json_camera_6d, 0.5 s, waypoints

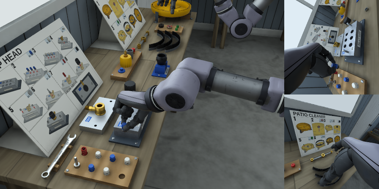R 113 -407 1239, -31 82 47, -40 -56 72, 96, tips 15 -12 123, 26 105 124, 5 106 125, -16 106 122, -40 102 103. L -48 83 740, -46 79 41, 51 61 -61, 1, tips 13 -36 124, 22 -59 125, 5 -44 66, -11 -40 58, -27 -38 54. Base. Camera 1474, 0 -81 -59
{"right": {"position": [0.113, -0.407, 1.239], "rotation": [-0.862, -0.037, -0.506, -0.400, -0.564, 0.722], "gripper": 0.096, "thumb": [0.015, -0.012, 0.123], "index": [0.026, 0.105, 0.124], "middle": [0.005, 0.106, 0.125], "ring": [-0.016, 0.106, 0.122], "little": [-0.040, 0.102, 0.103]}, "left": {"position": [-0.048, 0.083, 0.740], "rotation": [0.728, 0.071, 0.682, 0.508, 0.611, -0.607], "gripper": 0.001, "thumb": [0.013, -0.036, 0.124], "index": [0.022, -0.059, 0.125], "middle": [0.005, -0.044, 0.066], "ring": [-0.011, -0.040, 0.058], "little": [-0.027, -0.038, 0.054]}, "base": [0.000, 0.000, 0.000]}

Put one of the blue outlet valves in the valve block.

{"right": {"position": [0.113, -0.407, 1.239], "rotation": [-0.861, -0.037, -0.506, -0.400, -0.564, 0.722], "gripper": 0.096, "thumb": [0.015, -0.012, 0.123], "index": [0.026, 0.105, 0.124], "middle": [0.005, 0.106, 0.125], "ring": [-0.016, 0.106, 0.122], "little": [-0.040, 0.102, 0.103]}, "left": {"position": [-0.041, 0.011, 0.840], "rotation": [0.711, 0.063, 0.700, 0.530, 0.606, -0.593], "gripper": 0.000, "thumb": [0.018, -0.051, 0.119], "index": [0.021, -0.043, 0.119], "middle": [0.005, -0.045, 0.063], "ring": [-0.012, -0.042, 0.056], "little": [-0.027, -0.040, 0.051]}, "base": [0.000, 0.000, 0.000]}
